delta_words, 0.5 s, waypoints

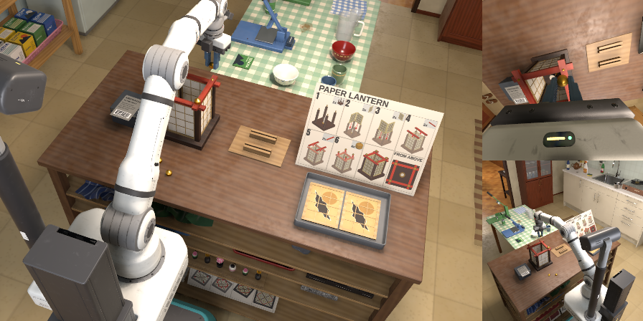R -34 1006 1270, 0 100 0, 87 0 -49, 20. Base. Camera 1282, 5 76 64, 100 -6 0

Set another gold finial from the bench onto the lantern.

R right 1 down 34 away 2 tipaway 0 close 20 B500500500
